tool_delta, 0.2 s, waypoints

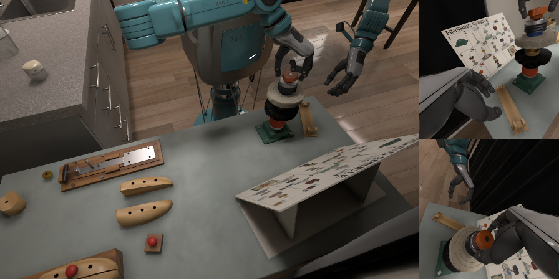R 210 400 526, -2 100 0, 94 1 -34, 31, tips 15 15 125, 15 78 125, 6 43 73. L 400 530 618, -46 89 0, 0 0 100, 33, tips 15 -23 124, 23 -71 125, 7 -71 125. Base. Camera 661, -4 80 60, 100 5 0

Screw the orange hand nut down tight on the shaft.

R499501500499501449501t500500500i500500500m500500500 L500500500500500500501t501499500i500500500m500499500 B500500500
